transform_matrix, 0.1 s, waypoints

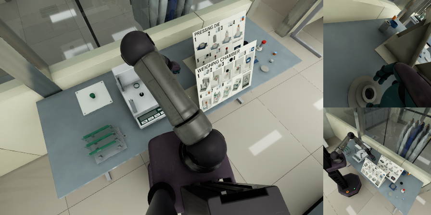R 613 -17 44, 0 0 -100, 58 -82 0, 50, tips 15 14 124, 24 79 125, 6 79 125, -10 40 66, -22 39 59. Base. Camera 3 145 846, 42 -7 -91, -16 -99 0
matrix: 0.816 0.579 -0.002 0.613 0.579 -0.816 0.000 -0.017 -0.001 -0.001 -1.000 0.044; gripper: 0.050; thumb: 0.015 0.014 0.124; index: 0.024 0.079 0.125; middle: 0.006 0.079 0.125; ring: -0.010 0.040 0.066; little: -0.022 0.039 0.059
base: 0.000 0.000 0.000

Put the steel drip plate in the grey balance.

matrix: 0.815 0.579 -0.002 0.614 0.579 -0.815 0.000 -0.018 -0.002 -0.001 -1.000 0.043; thumb: 0.015 0.015 0.124; index: 0.024 0.080 0.125
